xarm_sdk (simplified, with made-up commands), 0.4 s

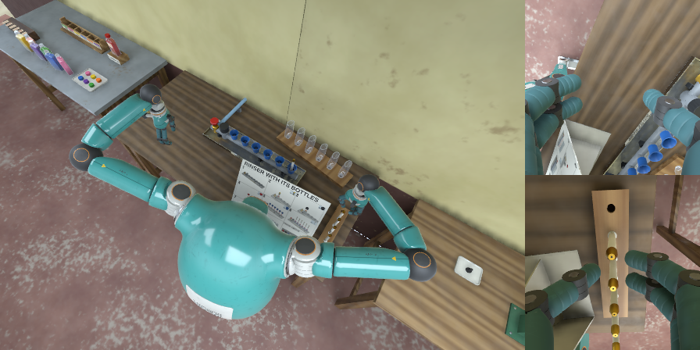R 370 -359 168, 0 0 -100, -18 -98 0, 22, tips 0 -20 145, 12 19 147, -12 20 146. L 299 470 315, 0 0 -100, 97 24 0, 56, tips 0 37 145, 12 -36 147, -12 -36 147. Base. Camera -178 -160 1219, 45 18 -88, 41 -91 3
right.set_servo_cartesian([370.3, -359.1, 167.8, -179.8, -0.1, -10.4])
right.set_gripper_position(148)
right.move_thumb(0.0, -19.7, 145.4)
right.move_index(11.5, 19.2, 146.5)
right.move_middle(-11.5, 19.6, 146.4)
left.set_servo_cartesian([298.5, 470.4, 314.9, 179.8, 0.0, 103.7])
left.set_gripper_position(377)
left.move_thumb(0.0, 37.1, 145.3)
left.move_index(11.5, -36.0, 146.5)
left.move_middle(-11.5, -35.9, 146.5)
base.move(0.0, 0.0, 0.0)

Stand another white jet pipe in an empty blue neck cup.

right.set_servo_cartesian([370.6, -355.7, 144.5, -179.8, -0.1, -10.4])
right.set_gripper_position(147)
right.move_thumb(0.0, -20.0, 145.5)
right.move_index(11.5, 18.5, 146.7)
right.move_middle(-11.5, 19.4, 146.4)
left.set_servo_cartesian([298.5, 470.4, 314.8, 179.8, 0.0, 103.7])
left.set_gripper_position(378)
left.move_thumb(0.0, 37.4, 145.4)
left.move_index(11.5, -36.1, 146.5)
left.move_middle(-11.5, -36.0, 146.5)
base.move(0.1, 0.1, 0.0)
